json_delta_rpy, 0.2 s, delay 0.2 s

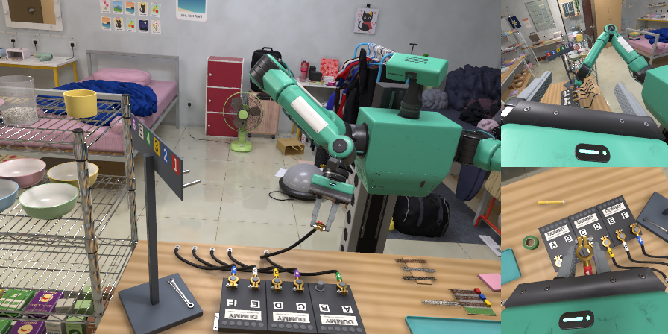R 582 -400 271, 55 -26 -79, -27 -95 13, 28. L 526 108 665, -19 -97 -13, -91 23 -35, 110. Base. Camera 1433 -620 789, -92 3 -40, 0 100 7

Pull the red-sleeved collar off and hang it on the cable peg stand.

{"right": {"position": {"x": 2.4, "y": -18.7, "z": 38.5}, "rotation": {"roll": -3.0, "pitch": -5.6, "yaw": -4.3}, "grip": 0.00}}
